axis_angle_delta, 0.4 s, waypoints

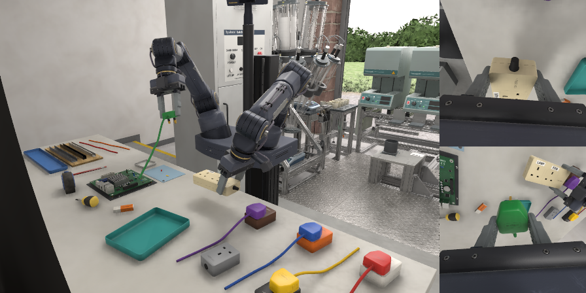R 580 132 278, 25 32 -91, -36 91 22, 47. L 559 359 76, -1 -39 -92, 100 -5 1, 66. Camera 1241 934 502, -71 -63 -32, -66 75 -3

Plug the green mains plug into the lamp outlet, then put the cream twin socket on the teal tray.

right position: 0.5 0.5 -1.8; rotation: 0.79 0.62 0.00 0.5; gripper: 3.7
left position: -1.3 -6.2 7.1; rotation: 0.48 -0.12 0.87 15.5; gripper: 5.6
